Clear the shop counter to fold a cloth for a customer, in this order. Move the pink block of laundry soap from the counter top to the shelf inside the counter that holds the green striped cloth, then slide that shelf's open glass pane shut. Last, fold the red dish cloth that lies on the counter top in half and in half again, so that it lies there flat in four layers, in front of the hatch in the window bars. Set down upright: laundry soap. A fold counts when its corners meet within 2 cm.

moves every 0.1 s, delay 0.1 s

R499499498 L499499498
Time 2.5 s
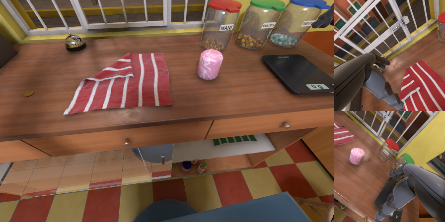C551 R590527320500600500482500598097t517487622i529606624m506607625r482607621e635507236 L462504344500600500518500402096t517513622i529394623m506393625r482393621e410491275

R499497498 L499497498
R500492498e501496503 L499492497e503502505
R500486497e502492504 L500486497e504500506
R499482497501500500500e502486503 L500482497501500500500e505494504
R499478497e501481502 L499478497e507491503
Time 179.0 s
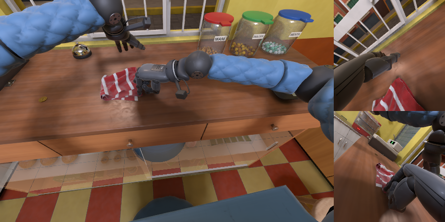C551 R476583338458590513414456527000t523544581i524549625m506544575r487540567e593553311 L464570371500600500521500402031t568405580i533363602m506354608r479364605e411531292

Lt498503503i498513512m500513510r500504504
Lt496516511i495544527m500555522r504534519
Lt487530512i492574524m500593498r507580508
Lt475541506i493574511m500587465r507589473
Lt470540497i495548499m500549451r505562449
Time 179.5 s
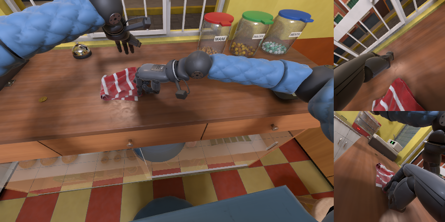C551 R476583338458590513414456527000t523544581i524549625m506544575r487540567e593553311 L464570371500600500521500402000t553419587i527416629m506427618r484419618e411531292

Lm500514468
Lt486515494m500501489
Lt490506495i500499500m500501497r500501494
L500499499500501500500t491504494
L501499498501506499500t491505496r500500499
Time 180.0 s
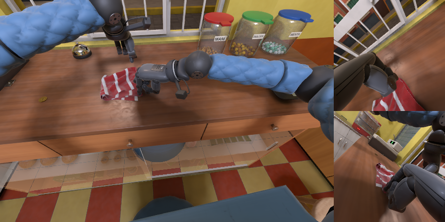C551 R476583338458590513414456527000t523544581i524549625m506544575r487540567e593553311 L464570371500600500521500402000t535452587i523463619m506456576r487460567e411531292

L501499498503511499500t492504495i501491504
L501500498504514498500t492504496i501491504
L502500498504516498500t492504495
L503500498504517498500
L503500498504518497500t493505495
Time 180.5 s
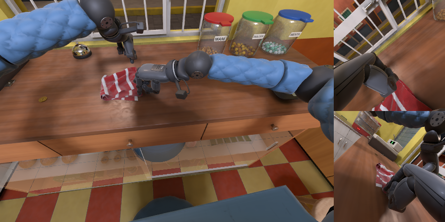C551 R476583338458590513414456527000t523544581i524550625m506544575r487540567e593553311 L465571371503600506497506400000t535453586i522466617m506456575r487460567e404535290

L502500498504518497500i501488506e488507494
L502500498505517497500t493505495
L502500498505517498500t495503497i501492504
Ri500503500 L502501499504517498500t498501498
Ri500503500 L503500499504518497500t498500498i500499500
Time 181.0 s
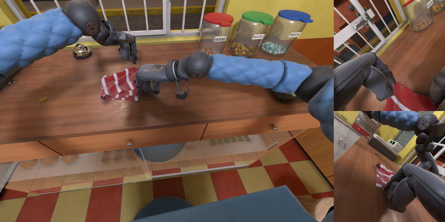C551 R476583339458590513414456527000t523544581i524550625m506544575r487540567e593553311 L467572371510599512465514407000t528458582i523453623m506456575r487460567e398539287

L502501498504518497500t498499499i500499500
L501500498504517498500t498499499i500499500
L502500498504517498500t498499499i500501500
L503500499505518498500t498499499
L503501499505518498500t499499499
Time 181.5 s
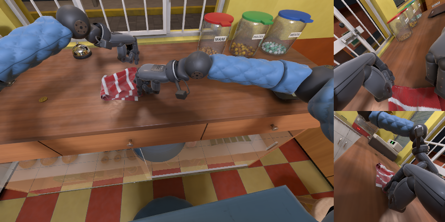C551 R476583339458590513414456527000t523544581i524549624m506544575r487540567e593553311 L468573370519597514438523425000t525458581i523453623m506456575r487460567e397545286

L503500499504517498500
L503500498504517498500t499499499
L503500498504518498500i500499500
Ri500504500 L502501499505517498500
L502504498504515498500i500499501
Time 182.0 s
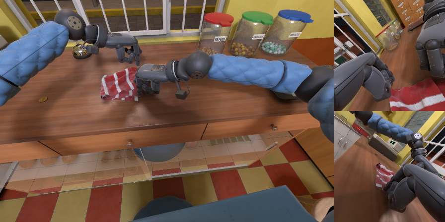C551 R476583339458590513414457527000t523544581i524549624m506544575r487540567e593553311 L470573370528595514419531451000t523456581i523454623m506456575r487460567e402551288

L502507497503511498500
L502512497502506499500e506506502
L501515497
L498514496
L496511496
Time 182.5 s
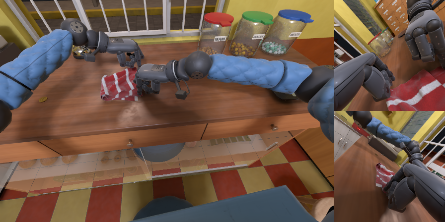C551 R476583338458590513414456527000t523544581i524549625m506544575r487540567e593553311 L471579369532594513413534464000t523456581i523453624m506456575r487460567e403555288

L494506497500500500500
L495503497
L496504498
L498504498
L500502498
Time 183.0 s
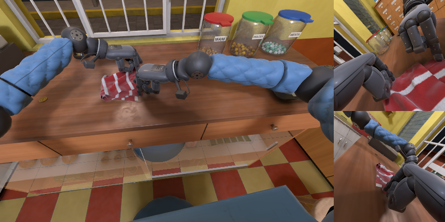C551 R476583339458590513414457527000t523544581i524549625m506544575r487540567e593553311 L469583369532594513413535464000t523456581i523453624m506456575r487460567e402557287

hold
Ri500503500 L500502499
Ri500503500
Ri500503500
R499498499i500503500
R500492500i500503500
R500486503500502501500
R500487508501506501500i500501500
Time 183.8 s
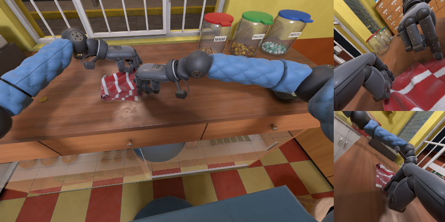C551 R476581339459590513414457527000t523544581i524549624m506544575r487540567e593552311 L469583369532594513414535464000t523456581i523453624m506456575r487460567e402557287

R500492511501510502500i500498500
R501496514502513502500
R501497516502515502500
R500497516502516503500
R500498514501514503500
